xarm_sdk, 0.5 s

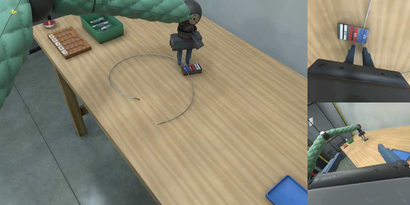R 599 -82 284, 35 93 -7, 89 -36 -27, 110. L 868 640 27, 0 0 -100, -97 26 0, 22. Camera 381 -43 692, 31 60 -74, 89 -46 0
right.set_servo_cartesian([598.7, -82.2, 284.2, -105.1, -73.9, -6.2])
right.set_gripper_position(850)
left.set_servo_cartesian([867.7, 639.8, 26.9, 179.8, 0.0, -105.1])
left.set_gripper_position(174)

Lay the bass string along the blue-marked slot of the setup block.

right.set_servo_cartesian([598.8, -82.2, 284.2, -104.9, -73.9, -6.4])
left.set_servo_cartesian([864.7, 643.2, 53.3, 186.9, -0.5, -105.1])
left.set_gripper_position(220)
